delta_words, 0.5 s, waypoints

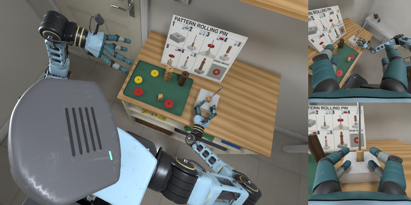R 338 809 260, 44 1 90, 90 1 -44, 44, tips 19 -30 131, 19 30 131, -19 30 131, -19 -30 131. L -81 465 338, 89 44 -7, 10 -36 -93, 112, tips 19 66 131, 19 -66 131, -19 -66 131, -19 66 131. Base. Camera 894, 4 95 32, 100 -4 0

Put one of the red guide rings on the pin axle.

R left 168 up 42 away 66 tipnear 11 ccw 3 tipleft 8 open 22t500489500i500511500m500511500r500489500 L right 0 tipaway 0 B500500500
